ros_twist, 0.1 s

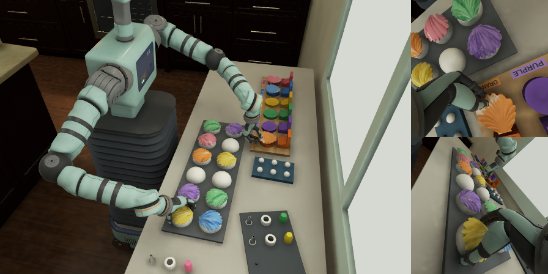R 338 -456 891, 8 6 -99, 65 75 10, 72, tips 13 -5 104, 18 79 105, 3 80 105. L 564 -23 904, 66 22 -72, 67 29 69, 3, tips 12 -30 105, 18 -45 106, 3 -47 105. Base. Camera 560 -1072 1811, -16 73 -66, 98 21 -1

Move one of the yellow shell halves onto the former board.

right_twist: {linear: {x: 0.000, y: 0.000, z: 0.000}, angular: {x: 0.00, y: 0.00, z: 0.00}}
right_gripper: {position: 0.058}
right_thumb: {thumb_x: 0.000, thumb_y: 0.026, thumb_z: 0.002}
right_index: {index_x: 0.000, index_y: -0.032, index_z: -0.001}
right_middle: {middle_x: 0.000, middle_y: 0.042, middle_z: 0.002}
left_twist: {linear: {x: -0.021, y: -0.004, z: 0.012}, angular: {x: 0.00, y: 0.00, z: 0.00}}
left_gripper: {position: 0.009}
left_thumb: {thumb_x: -0.001, thumb_y: 0.029, thumb_z: 0.000}
left_index: {index_x: -0.001, index_y: -0.031, index_z: 0.000}
left_middle: {middle_x: 0.000, middle_y: -0.014, middle_z: 0.000}
cmd_vel: {linear: {x: 0.000, y: 0.000}, angular: {z: 0.00}}
